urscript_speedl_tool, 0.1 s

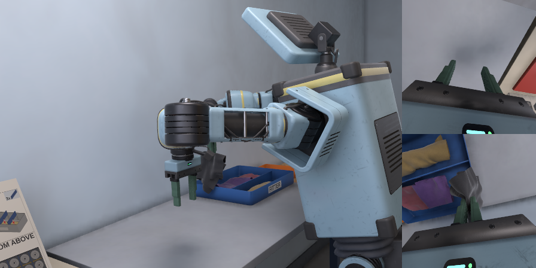R 32 346 1797, 1 100 0, -63 1 -77, 9. L -64 360 1219, 0 100 0, -61 0 -79, 60. Base. Camera 534, -1 14 99, 100 5 0

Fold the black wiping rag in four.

speedl(in_tool([-0.012, -0.035, 0.011, 0.00, 0.00, 0.00]), a=5) # right
rq_move(244) # right
speedl(in_tool([0.000, 0.000, 0.000, 0.00, 0.00, 0.00]), a=5) # left
rq_move(116) # left
set_base([0.000, 0.000, 0.00])
